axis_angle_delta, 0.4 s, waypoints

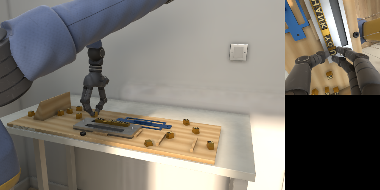R 653 -41 80, -18 -3 -98, -95 28 16, 10, tips 0 -19 176, 15 19 178, -15 8 176. Base. Camera -232 -723 447, 87 42 -26, 44 -90 1

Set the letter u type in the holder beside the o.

position: -0.1 0.0 -0.2; rotation: 0.79 0.53 -0.30 0.5; gripper: 0.0; thumb: 0.0 0.4 -0.2; index: 0.0 -0.6 -0.2; middle: 0.0 0.0 0.0
base: 0.0 0.0 0.0
